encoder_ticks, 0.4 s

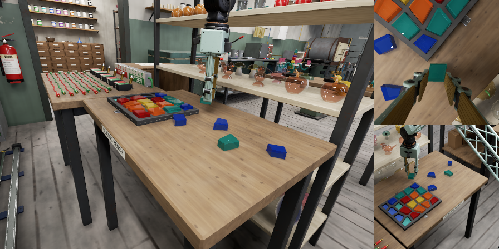R joints 4 55 80 0 44 54, 951 -61 881, 1 0 -100, 85 53 1, 41. Torso joints 165. Camera 384 -637 1073, 57 72 -38, 80 -60 6
2092,2679,2960,2051,2549,2665,41,165

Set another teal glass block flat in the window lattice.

2018,2636,3064,2050,2491,2469,33,165
